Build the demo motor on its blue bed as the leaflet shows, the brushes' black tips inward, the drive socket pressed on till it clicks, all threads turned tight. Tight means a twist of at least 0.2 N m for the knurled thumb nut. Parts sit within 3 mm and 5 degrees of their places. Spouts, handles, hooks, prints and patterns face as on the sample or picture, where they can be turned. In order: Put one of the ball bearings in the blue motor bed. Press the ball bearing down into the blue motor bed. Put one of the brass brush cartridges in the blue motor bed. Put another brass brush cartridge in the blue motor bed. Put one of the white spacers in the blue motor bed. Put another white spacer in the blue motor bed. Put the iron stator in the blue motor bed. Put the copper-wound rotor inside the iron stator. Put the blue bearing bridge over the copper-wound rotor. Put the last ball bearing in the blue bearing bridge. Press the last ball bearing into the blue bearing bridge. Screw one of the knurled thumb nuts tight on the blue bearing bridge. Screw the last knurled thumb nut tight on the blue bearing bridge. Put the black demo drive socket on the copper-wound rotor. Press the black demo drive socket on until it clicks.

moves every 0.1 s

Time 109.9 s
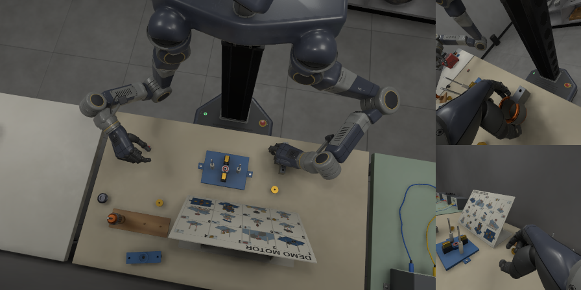C574 R436751315561578484518467407015t515526624i515568625m506544574r490540566l479539559e435773389 L559780319501600500583499444069t515495625i524411625m506411625r490460566l479461560e631733356

hold
hold
Lt500496500i500504500m500504500
Li500505500m500505500
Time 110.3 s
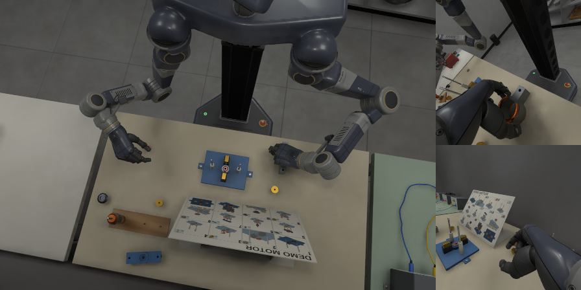C574 R436751315561578484518467407015t515526624i515568625m506544574r490540566l479539559e435773389 L559780319501600500583499444066t515494625i524413625m506413625r490460566l479461560e631733356

Lt500496500i500505500m500505500
Lt500496500i500505500m500505500
Lt500496500i500505500m500505500
Lt500496500i500505500m500505500
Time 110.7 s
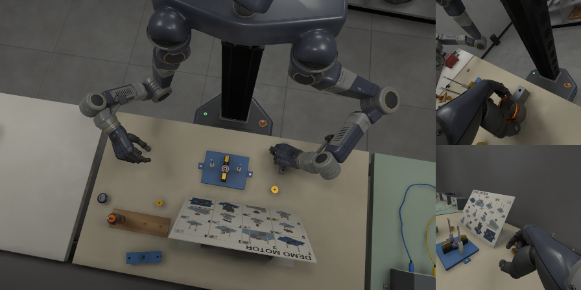C574 R436751315561578484518467407015t515526624i515568625m506544574r490540566l479539559e435773389 L559780319501600500583499444054t515489625i524420625m506420625r490460566l479461560e631733356

Lt500496500i500505500m500505500
Lt500501500i501500500m501500500
Lt500488499i500505500m500505499r500500499l500500499
Lt501475495i499512498m500511497r500500497l500500497
Lt502465492i498517497m499517496l501500497
Lr500500497
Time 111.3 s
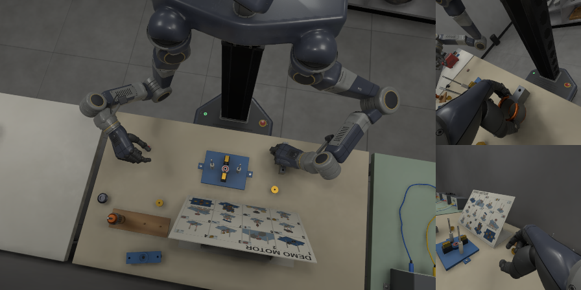C574 R436751315561578484518467407015t515526624i515568625m506544574r490540566l479539559e435773389 L559780319501600500583499444049t516486624i524422625m506421625r490460564l479461557e631733356

Lt502465491i498519496m500519495r500500497l501499498
Ll501499498
Lr500500497l500500498
Ll500500498
Lr500499497l500500498
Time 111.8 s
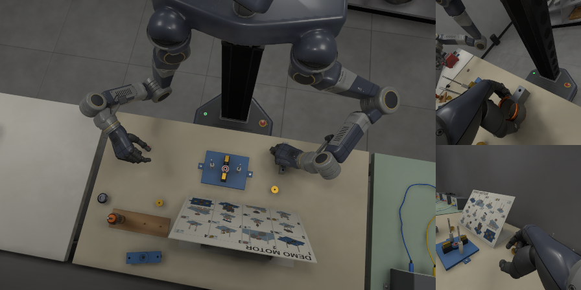C574 R436751315561578484518467407015t515526624i515568625m506544574r490540566l479539559e435773389 L559780319501600500583499444049t516486625i524422625m506421625r490460560l479460554e631733356

L500499501
L500492501r500499498l500499498
L500484501500498500500
L498474501500492500500r499499498
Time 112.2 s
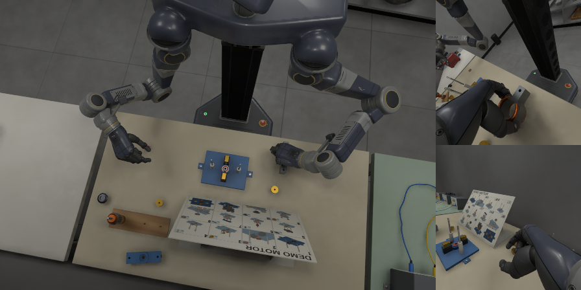C574 R436751315561578484518467407015t515526624i515568625m506544574r490540566l479539559e435773389 L559777319501600500584499445049t515486625i524422625m506422625r490459557l479459552e631732356

L497465503500487500500
L493462505500483501500e507488509
L490464506500482500500e507488507
L485468508500481500500e504491504
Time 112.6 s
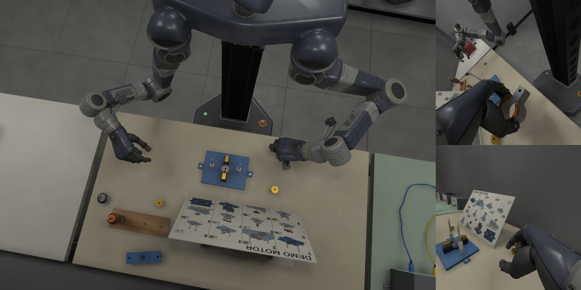C574 R436751315561578483518467407015t515526624i515568625m506544574r490540566l479539559e435773389 L556761321501600500595499469049t515486625i524422625m506422625r490458556l478459551e634727359

L481472510500481500500e504490502
L476475512500481500500t504465490r500499500l500499499e503488496
L471477513500481500500e503487490
L468480512500481501500e500484482
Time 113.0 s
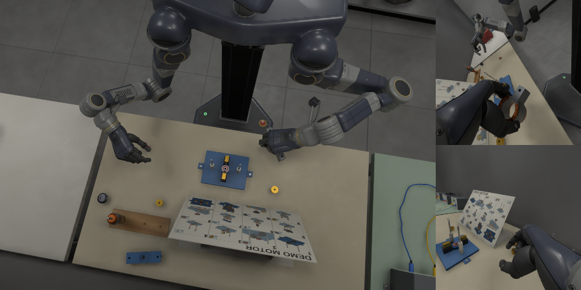C574 R436751315561578484518467407015t515526624i515568625m506544574r490540566l479539559e435773389 L545751326501600500600499498049t516486624i524422625m506422625r490457556l478458551e635722358

L468482508500481501500e498480473
L468483503500481500500e494475462
L469483498500481500500e488469456
L469483493500481500500e482465452
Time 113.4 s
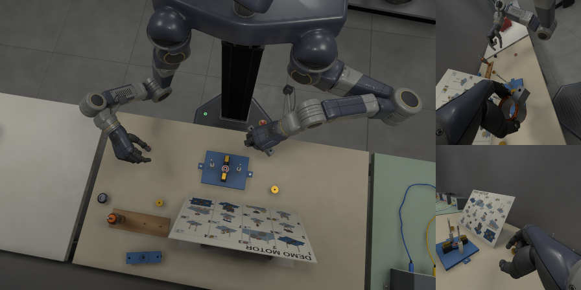C574 R436751315560578484518467407015t515526624i515568625m506544574r490540566l479539559e435773389 L531745326501600500597499526049t517486624i524422625m506422625r490457556l478458550e632711342

L468484489500481501500e476464452
L468484485500481501500e470466454
L469484482500481501500e464469458
L471486480500480501500e461471464
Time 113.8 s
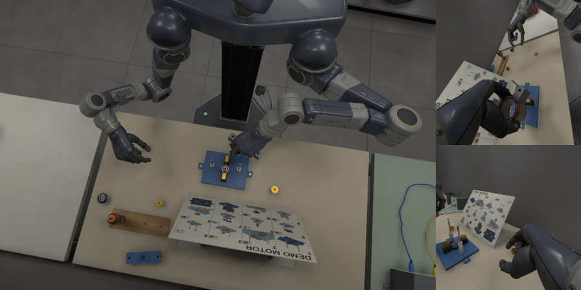C574 R436751315561578484518467407015t515526624i515568625m506544574r490540566l479539559e435773389 L519740320501600500588499548049t517486624i524422625m506422625r490457556l478458550e619697322

L472488480500480500500e462471469
L474491482500481500500e461475474
L476495484500481501500e462481479
L481502487499481501500e466486483
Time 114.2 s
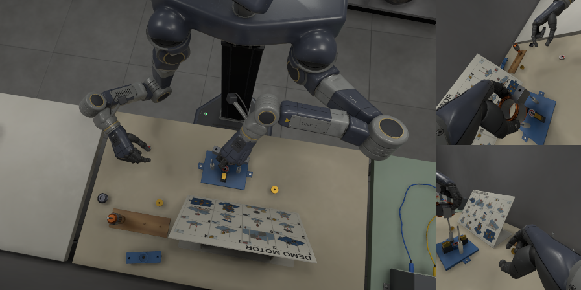C574 R435751315561578484518467407015t515526624i515568625m506544574r490540566l479539559e436773389 L506737310500600501567499574049t517486624i524422625m506422625r490457556l478458550e602686310

L487509491499483500500e471493486
L494513496500490500500e482499492
L499513500500496500500e493503496
L502507501t501465491e497503499
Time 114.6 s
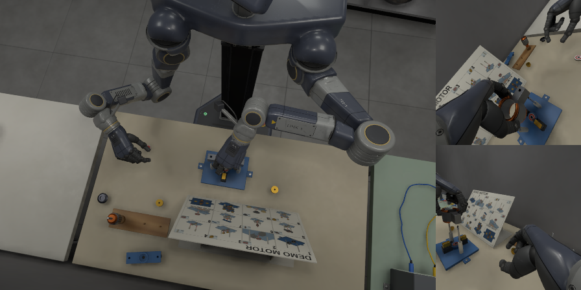C574 R435751315561578484518467407015t515526624i515568625m506544574r490540566l479539559e435773389 L503743308500600501557499582049t517486624i524422625m506422625r490457556l478458550e593685306

Le500501500
L501498502
hold
L500498501
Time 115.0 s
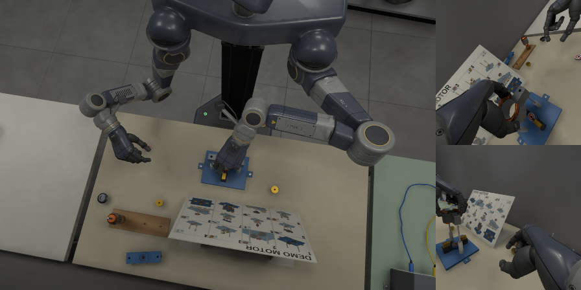C574 R435751315561578484518467407015t515526624i515568625m506544574r490540566l479539559e436773389 L503743309500600501557499582049t516486624i524422625m506422625r490457556l478458550e593685306

L500500501
L500502501500500499500
L500503501
L501503501
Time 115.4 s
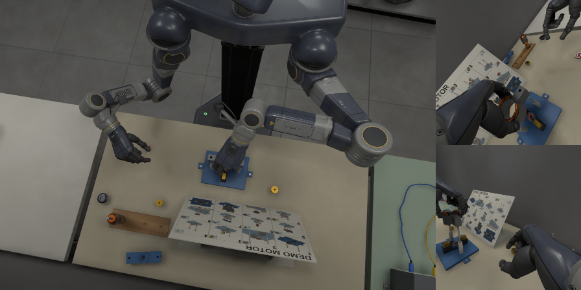C574 R435751315561578484518467407015t515526624i515568625m506544574r490540566l479539559e436773389 L503745308501600501557498582049t516486624i524422625m506422625r490457556l478458550e592686305

L501503501
L501502501
L500502500501500500500
L500503500503500500500
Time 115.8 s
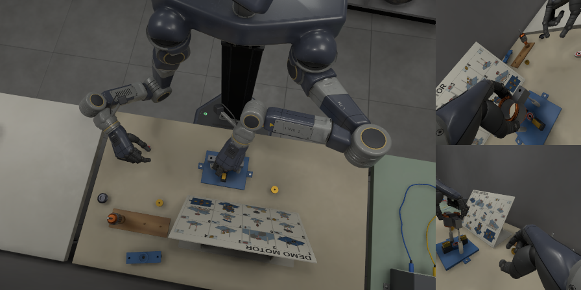C574 R435751315561578484518467407015t515526624i515568625m506544574r490540566l479539559e436773389 L503748308501600502557497582049t516486624i524422625m506422625r490457556l478458550e592687305

L500503499503500499500
L500502500
L500502500
L501501500
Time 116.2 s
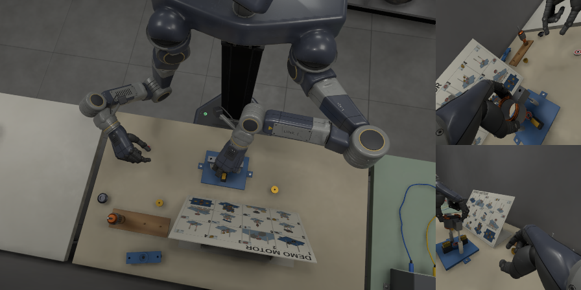C574 R435751315561578483518467407015t515526624i515568625m506544574r490540566l479539559e436773389 L503750308502600504557495582049t516486624i524423625m506422625r490457556l478458550e592689305

L502500500
L503501500
L503502501499500501500
L501501503497500501500e498498500
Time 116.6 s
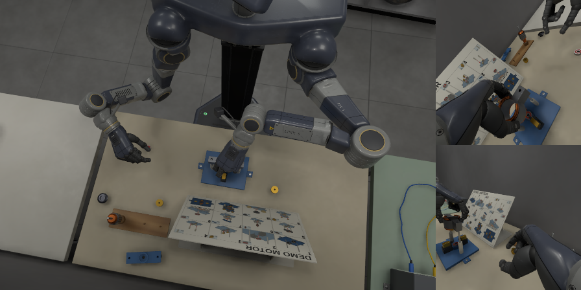C574 R435751315561578484518467407015t515526624i515568625m506544574r490540566l479539559e436773389 L503751308502600504557496582049t516486624i524423625m507422625r490457556l478458550e593690305

L500501503496500500500e494496499
Le497498499
hold
hold
hold
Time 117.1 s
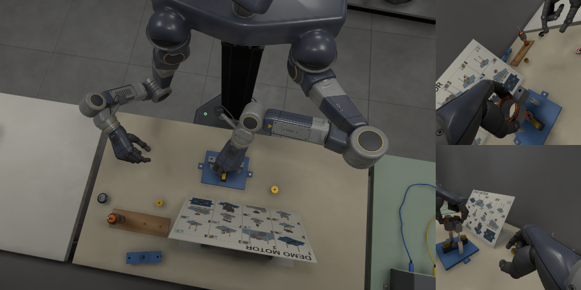C574 R435751315561578484518467407015t515526624i515568625m506544574r490540566l479539559e435773389 L503751308502600501557499582049t516486624i524423625m507422625r490457556l478458550e592689304

hold
hold
L501498502
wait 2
L501504502
L501512502
